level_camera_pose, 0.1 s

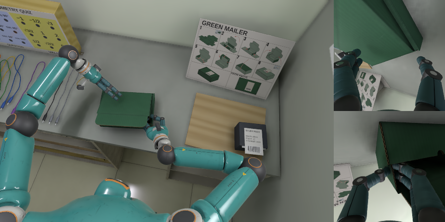R -48 931 403, -30 45 84, -95 -16 -25, 0, tips 0 -5 140, 12 9 145, -12 9 143. L -229 903 516, 52 84 -17, -57 49 66, 125, tips 0 72 146, 12 -70 147, -12 -70 147. Base. Camera 1855, 2 91 42, 100 -3 0
R488733351470545584405484475000t500500500i500500500m500500500 L443726379552584483443549566125t500500500i500500500m500500500 B500500500

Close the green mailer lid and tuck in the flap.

R488734351471546584404485475000t500514492i500483491m500486494 L452729377552584483443549566125
